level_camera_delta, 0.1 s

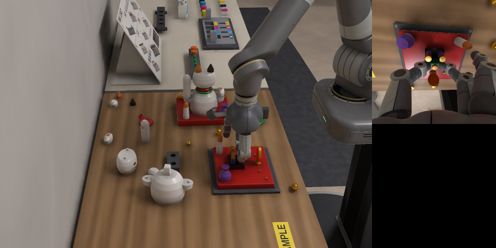R 155 835 1139, 0 100 6, -5 -6 100, 11, tips 0 -17 175, 30 95 176, 0 17 177, -30 97 176. Base. Camera 904, 0 54 84, 100 0 0

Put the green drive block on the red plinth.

R500507500500500500489t500523488i500500500m500463480r500500500
